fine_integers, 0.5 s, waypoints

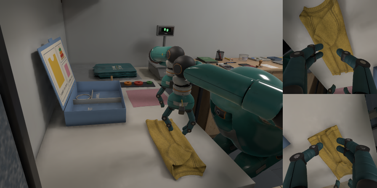R 448 -15 863, 4 1 -100, -89 45 -3, 33, tips 0 -26 146, 12 24 147, -12 24 147. L 487 169 864, -4 -1 -100, 89 -45 -4, 33, tips 0 25 145, 12 -24 147, -12 -24 147. Base. Camera 777 671 1243, -25 -88 -40, -97 26 4
44831,-1453,86252,-16262,26444,-106,3278,0,-2561,14551,1152,2442,14673,-1151,2411,14664,48687,16866,86356,-26617,-16338,627,3263,0,2543,14527,1151,-2417,14662,-1151,-2442,14677,0,0,0

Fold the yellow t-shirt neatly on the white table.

43940,-1121,86853,-9402,29287,-188,3245,0,-2515,14546,1152,2495,14668,-1151,2356,14710,53263,10572,86958,-29701,-9501,1200,3287,0,2555,14524,1151,-2430,14657,-1151,-2494,14672,1,0,0
